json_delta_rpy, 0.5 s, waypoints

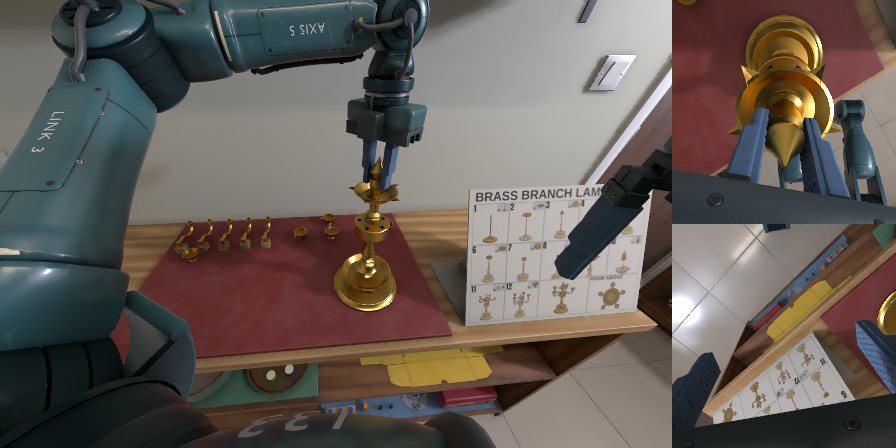R 320 -148 343, 0 0 -100, 0 100 0, 110. L 470 133 311, 1 0 -100, -30 -95 0, 26. Base. Head 26 37. Camera 108 38 488, 72 35 -60, 44 -90 0

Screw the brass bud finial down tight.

{"right": {"position": {"x": -0.1, "y": -0.1, "z": 0.1}}, "left": {"position": {"x": 1.9, "y": 0.1, "z": -0.1}, "rotation": {"roll": 0.2, "pitch": 0.6, "yaw": -65.9}, "grip": 0.00}, "base": {"forward": -0.1, "left": -0.1, "turn_left": 0.0}}
